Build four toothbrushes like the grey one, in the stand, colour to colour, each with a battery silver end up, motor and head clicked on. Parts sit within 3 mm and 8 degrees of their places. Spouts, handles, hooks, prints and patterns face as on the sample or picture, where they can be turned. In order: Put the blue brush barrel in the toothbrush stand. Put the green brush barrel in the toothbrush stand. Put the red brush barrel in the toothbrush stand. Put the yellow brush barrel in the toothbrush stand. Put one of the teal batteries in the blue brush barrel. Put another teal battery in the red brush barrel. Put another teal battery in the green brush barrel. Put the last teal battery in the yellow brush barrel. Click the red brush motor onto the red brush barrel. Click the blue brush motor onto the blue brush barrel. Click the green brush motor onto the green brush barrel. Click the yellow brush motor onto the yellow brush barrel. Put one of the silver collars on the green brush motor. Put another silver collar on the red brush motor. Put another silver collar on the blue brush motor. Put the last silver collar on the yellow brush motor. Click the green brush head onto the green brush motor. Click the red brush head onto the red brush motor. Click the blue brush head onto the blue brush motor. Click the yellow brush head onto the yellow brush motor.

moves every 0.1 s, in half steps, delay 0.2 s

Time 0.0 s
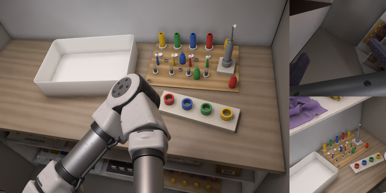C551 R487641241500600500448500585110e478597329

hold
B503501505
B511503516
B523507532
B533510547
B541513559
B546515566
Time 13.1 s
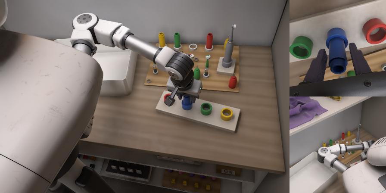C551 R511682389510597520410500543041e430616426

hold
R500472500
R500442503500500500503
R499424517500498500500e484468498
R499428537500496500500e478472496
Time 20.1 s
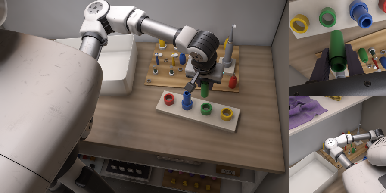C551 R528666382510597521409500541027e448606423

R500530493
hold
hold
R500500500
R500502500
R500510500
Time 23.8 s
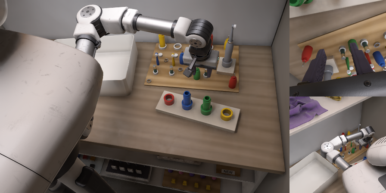C551 R527668414508597521406500535044e436609425

R514506599500494500500
R518506592501494498500
R523506585501494498500
R531506582
R535506580502496501500
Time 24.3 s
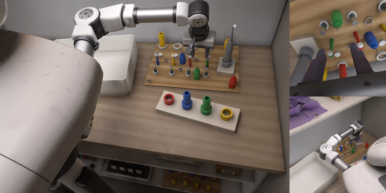C551 R531670439507598521405500530044e436611426

R536506581500494500500
R538506579501494498500
R539506578501494498500
R538506575
R533506566500496500500
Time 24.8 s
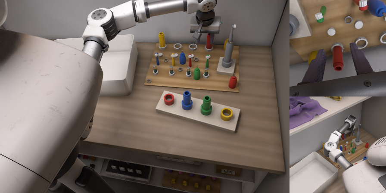C551 R540671458506598521403500526044e448613424

R525504552501496498500
R515502529
R507500510
R503500500502500501500
hold
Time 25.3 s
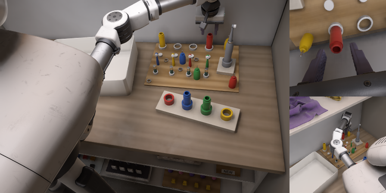C551 R545672469506598521403500524044e458615421

hold
R504518505
R507538508
R505552509
R504550508
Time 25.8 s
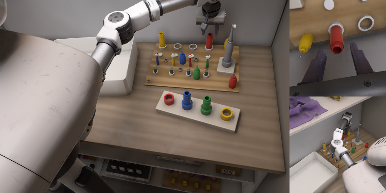C551 R546677470505598522403500524044e460617421

R501540506
R502526504
R500512503
R500504500
hold
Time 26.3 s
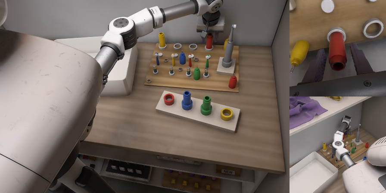C551 R546685471505597522403500524044e461621420

R500500500500500500460
R500500500500500500460
R500500500500500500460
hold
R500500500500500500463
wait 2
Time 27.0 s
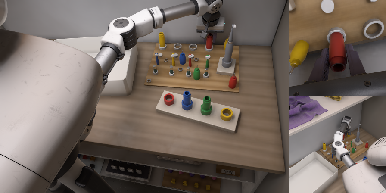C551 R546685471505597522403500524027e461621420

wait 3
R500474500
R500444497
R495414491500502500500
R486404479500504500500e470460507
R469414458500504500500e446464514
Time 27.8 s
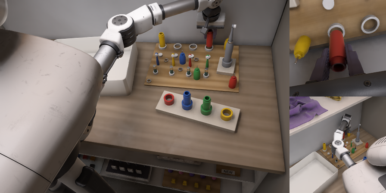C551 R546675470505597522403500524027e460616421

R453436436500504500500e428466518
R442464421500506500500e414474517
R439486412497510500500
R437502408497508500500
R437504408499506502500
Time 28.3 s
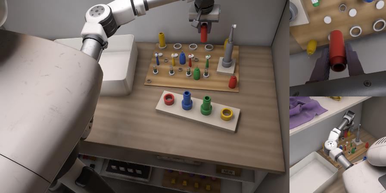C551 R534660454507597522405500530027e441608425

R435506407499506502500
R435506407497506500500
R435506407497504500500
R437504408499504502500
R437506408499506502500
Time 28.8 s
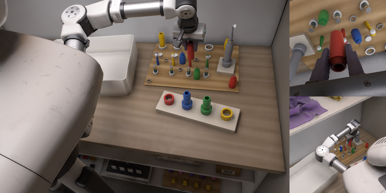C551 R517661430508597521406501535027e422606425

R437506408499506502500e451506495
R437506408497506500500e455504493
R439508412497506500500e462498491
R447516424e469504494
R459528438500504500500
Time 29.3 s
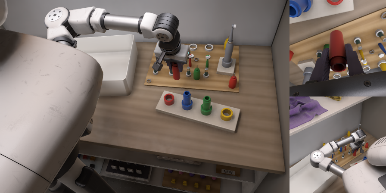C551 R501662406509597521408500540027e410606423

R475542461499504502500
R487546480499504502500
R496530492
hold
R500502500
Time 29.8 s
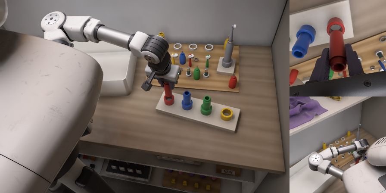C551 R495671397509597520409500542027e407609423

hold
R500502500
R498510499
R498518499
R500522500
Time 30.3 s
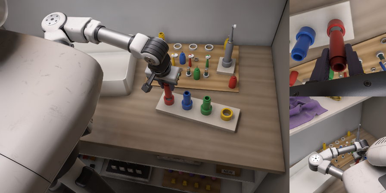C551 R494672397509597520409500542027e407610423

R500522500
R500526500
R500530500
R500528500
R500520500
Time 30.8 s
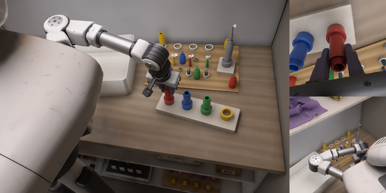C551 R494680397509597520409500542027e407613423

R500510500
hold
hold
R500504500498500499514
hold
hold
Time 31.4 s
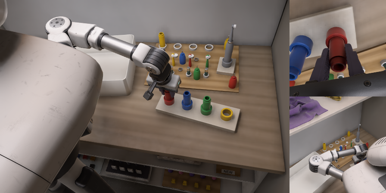C551 R494681397509597521409500542027e408614423

hold
hold
hold
hold
hold
R500474500
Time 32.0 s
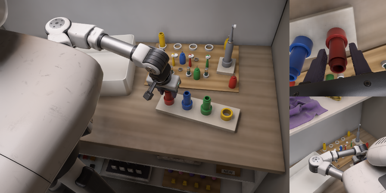C551 R494682396510597520409501542041e407615423

R500446503500500500503
R501426516e490468493
R499426534500496500500e482472491
R497454560500494500500e473484489
R498486579500494500500e472500491
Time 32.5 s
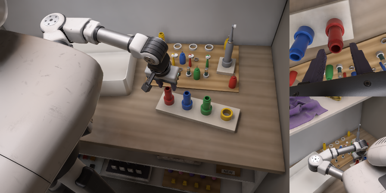C551 R494668400510597520409501541044e405609422

R497504589500494500500e473508492
R496508590500494500500e479512494
R496508590502494501500e482510497
R497508589503494500500e487510497
R496506590501494498500
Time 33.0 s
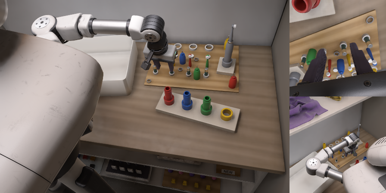C551 R493667422508598520407500536044e398610420

R496506590500494500500
R496506590500494500500
R499506590503494500500
R499506590503494500500
R497506589500494500500
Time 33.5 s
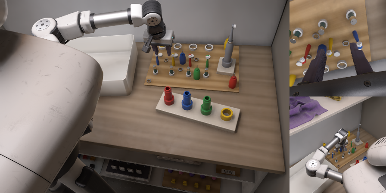C551 R492669446507597521405500531044e398612421

R497506589500494500500
R497506589501494498500
R497506589501494498500
R496506588
R497506576502496501500
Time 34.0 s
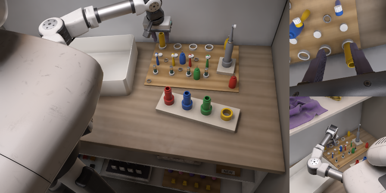C551 R491671470507598521403501526044e404614423

R499504560502496501500
R500502533
R499500512
hold
hold
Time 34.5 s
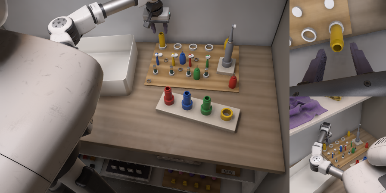C551 R491672483505598521403500524044e410615424

R503520500
R503540502e502526501
R504552505e502536504
R504550508e506528502
R504540505e503518500
R502526504e503514500
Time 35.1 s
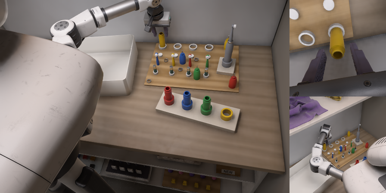C551 R491680483505598521403500524044e411620424

R499512502500498500500
R500504500
hold
R500500500500500500460
R500498500500500500460
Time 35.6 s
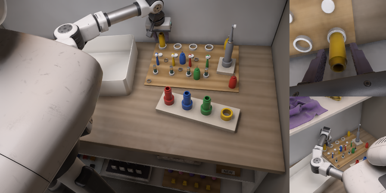C551 R492685484505597522403500523044e411622425

R500498500501500498460
hold
R500500500500500500464
hold
hold
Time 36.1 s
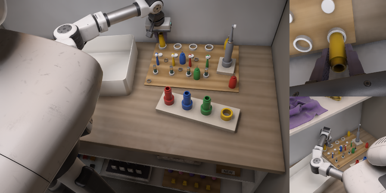C551 R491685484506597522403500523027e411622424

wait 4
R500474500
R501444498
R505416491500502500500
R509406479
R520416455500504500500
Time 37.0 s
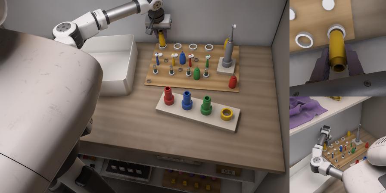C551 R492678484506597522403500523027e411617424

R532436432500504500500
R541462413499506502500
R546484404499508502500
R548500401
R547504403498504499500
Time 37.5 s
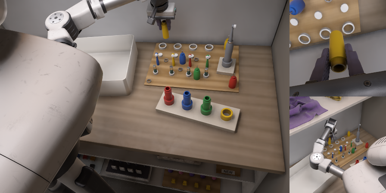C551 R499660468506597522404500527027e411608424

R547502403498506499500
R546502401e532500504
R546502401500504500500e539500505
R547504403500504500500e545496504
R547502403499504502500e553492503
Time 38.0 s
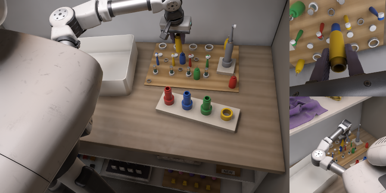C551 R512661442508597522405500531027e418607425

R547502400499504502500e559496502
R548502401500506500500
R547502403
R546504401498504499500
R546502401497504500500
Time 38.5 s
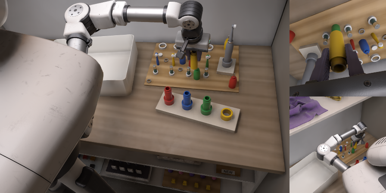C551 R526662413508597522407500535027e434605425

R547502403499504502500
R547502403500504500500
R547504403498506499500
R543504407498506499500
R538514421500504500500
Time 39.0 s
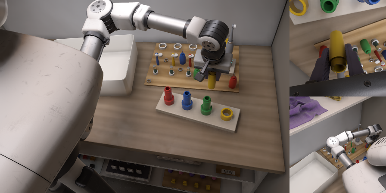C551 R537662390509597521408500539027e455603421

R530528438500504500500
R519540462e537524488
R509544482e517528498
R503528492e507522500
R500510497e503508500
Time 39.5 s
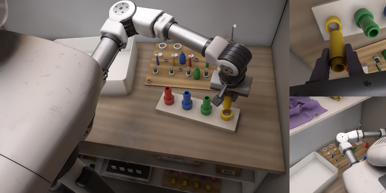C551 R545670373509597521409500542027e468607416

R500500500
hold
R500502500
R500510503
R500518503
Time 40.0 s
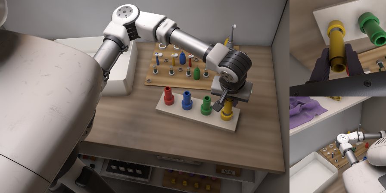C551 R545672373509597521409500542027e469608416

R500520503
R500522500
R500528500
R500532500
R500528500
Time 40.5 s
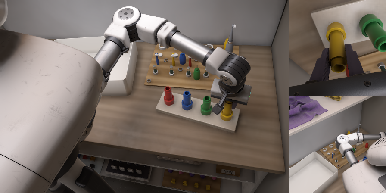C551 R545678373509597521409500542027e469611416

R500520500
R500510500
hold
hold
R500504500500500500514
hold
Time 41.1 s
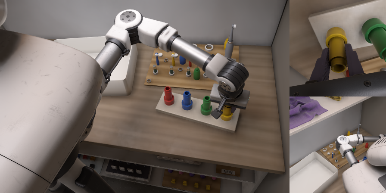C551 R545681373510597521409500542027e469613417

hold
hold
hold
R500500500
hold
hold
